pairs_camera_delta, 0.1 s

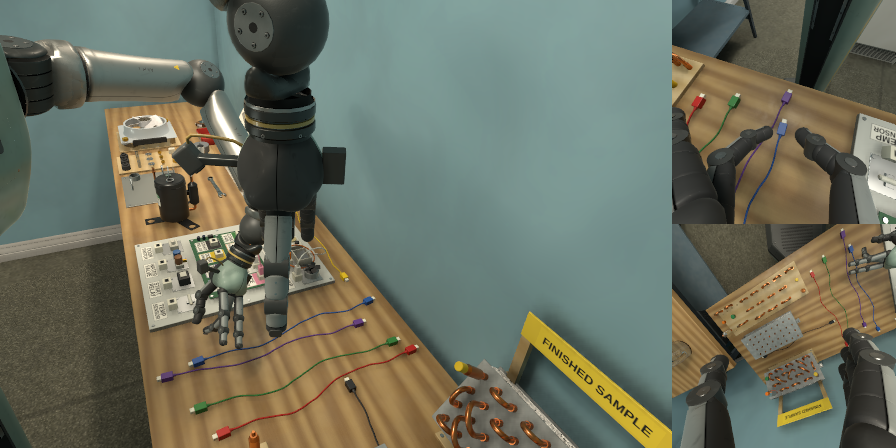R -55 44 464, -5 85 53, -2 -53 85, 126, tips 0 -75 145, 23 74 147, 0 74 147, -23 74 147. L -285 212 967, -49 87 -4, -69 -36 64, 25, tips 0 22 145, 23 -103 129, 0 -20 146, -23 -101 130. Base. Camera 807, 5 -85 -53

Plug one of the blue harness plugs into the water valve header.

R: position x=+0 y=+0 z=+0 rotation rx=+0.1 ry=+0.0 rz=+0.1 | L: position x=-9 y=+25 z=-1 rotation rx=-4.9 ry=+2.9 rz=+8.2 grip=+1 thumb thumb_x=+0 thumb_y=+0 thumb_z=+0 index index_x=+0 index_y=+0 index_z=+0 middle middle_x=+0 middle_y=+0 middle_z=+0 ring ring_x=+0 ring_y=-2 ring_z=-1 | base forward=+0 left=+0 turn_left=+0.0
